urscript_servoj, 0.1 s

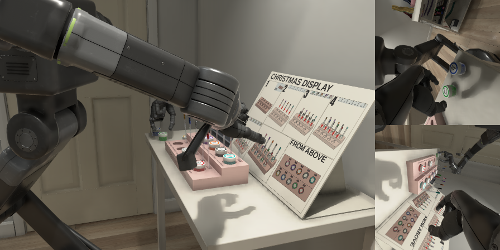R joints 98 59 -120 86 -4 46 7, 533 -215 177, 71 50 -50, -57 82 1, 25, tips 15 19 125, 15 74 126, 6 44 74, -10 41 66, -21 39 60. L joints 35 75 -59 111 -65 82 28, 247 269 50, 12 -51 -85, 97 23 0, 28, tips 14 -17 124, 15 -76 125, 6 -43 74, -10 -40 66, -22 -39 59. Torso joints 303. Base. Camera 488 -840 367, -13 96 -26, 99 13 0
servoj([1.7100, 1.0289, -2.0996, 1.5095, -0.0683, 0.7987, 0.1155]) # right
rq_move(189) # right
set_thumb([0.015, 0.019, 0.125]) # right
set_index([0.015, 0.074, 0.126]) # right
set_middle([0.006, 0.044, 0.074]) # right
set_ring([-0.010, 0.041, 0.066]) # right
set_little([-0.021, 0.039, 0.060]) # right
servoj([0.6056, 1.3022, -1.0212, 1.9450, -1.1274, 1.4323, 0.4863]) # left
rq_move(181) # left
set_thumb([0.014, -0.017, 0.124]) # left
set_index([0.015, -0.076, 0.125]) # left
set_middle([0.006, -0.043, 0.074]) # left
set_ring([-0.010, -0.040, 0.066]) # left
set_little([-0.022, -0.039, 0.059]) # left
set_torso([0.303])
set_base([0.000, 0.000, 0.0000])

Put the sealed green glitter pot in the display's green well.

set_middle([0.006, 0.044, 0.073]) # right
set_ring([-0.010, 0.041, 0.067]) # right
set_little([-0.021, 0.039, 0.059]) # right
servoj([0.6028, 1.3003, -1.0232, 1.9424, -1.1302, 1.4293, 0.4837]) # left
rq_move(182) # left
set_thumb([0.015, -0.017, 0.124]) # left
set_little([-0.021, -0.039, 0.059]) # left
